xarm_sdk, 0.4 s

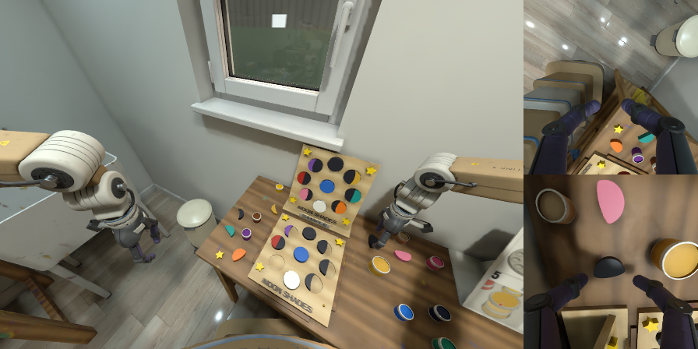R 396 -400 48, 0 0 -100, -83 55 1, 57, tips 0 -37 146, 0 37 147. L 308 300 148, 0 0 -100, 99 13 0, 27, tips 0 22 146, 0 -21 147. Base. Camera 101 0 624, 72 1 -69, 1 -100 0
right.set_servo_cartesian([395.7, -400.1, 48.3, 179.7, 0.0, -123.6])
right.set_gripper_position(386)
right.move_thumb(0.0, -37.3, 146.2)
right.move_index(0.0, 36.5, 146.9)
left.set_servo_cartesian([308.5, 299.9, 147.5, -179.9, 0.0, 97.3])
left.set_gripper_position(179)
left.move_thumb(0.0, 21.8, 146.3)
left.move_index(0.0, -21.3, 147.2)
base.move(0.0, 0.0, 0.0)

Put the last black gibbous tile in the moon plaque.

right.set_servo_cartesian([396.9, -398.2, 48.2, 179.8, -0.1, -123.7])
right.set_gripper_position(383)
right.move_thumb(0.0, -37.4, 146.2)
right.move_index(0.0, 36.6, 146.8)
left.set_servo_cartesian([308.5, 300.0, 146.8, -179.8, 0.0, 97.3])
left.set_gripper_position(181)
left.move_thumb(0.0, 22.2, 146.3)
left.move_index(0.0, -22.3, 147.8)
base.move(0.2, -0.2, 0.0)
